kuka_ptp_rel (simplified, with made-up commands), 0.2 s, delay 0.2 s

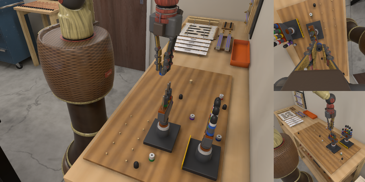R joints 19 11 30 91 1 49 79, 565 -176 331, 0 1 -100, -99 13 0, 17. Torso joints 416. Base. Camera 783 -794 693, -37 72 -58, 89 46 0

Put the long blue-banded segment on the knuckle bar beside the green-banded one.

PTP_REL {A1 1.19, A2 2.57, A3 -0.13, A4 -2.21, A5 0.03, A6 -0.26, A7 -1.21}
GRIP(14.4)
